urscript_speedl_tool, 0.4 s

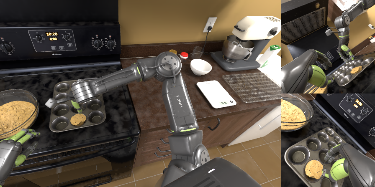R -229 567 405, -5 100 -5, -53 1 85, 23, tips 15 28 124, 24 65 125, 6 65 125, -10 40 65, -21 39 59. L -326 529 233, 14 57 81, -8 82 -57, 23, tips 15 -28 124, 23 -66 125, 6 -65 125, -10 -40 66, -21 -39 60. Camera 1570, 7 73 68, 100 -10 0

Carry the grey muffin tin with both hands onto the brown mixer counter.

speedl(in_tool([-0.068, 0.051, 0.003, 0.02, 0.29, 0.65]), a=5) # right
rq_move(191) # right
set_thumb([0.000, 0.000, 0.000]) # right
set_index([0.000, 0.000, 0.000]) # right
set_middle([0.000, 0.002, 0.000]) # right
set_ring([0.000, 0.000, 0.000]) # right
set_little([-0.001, 0.000, 0.003]) # right
speedl(in_tool([-0.001, -0.001, 0.003, 0.00, 0.00, 0.00]), a=5) # left
rq_move(196) # left
set_thumb([0.000, 0.000, 0.000]) # left
set_index([0.000, 0.000, 0.000]) # left
set_middle([0.000, 0.000, 0.000]) # left
set_ring([0.000, 0.000, 0.000]) # left
set_little([0.000, 0.000, 0.000]) # left
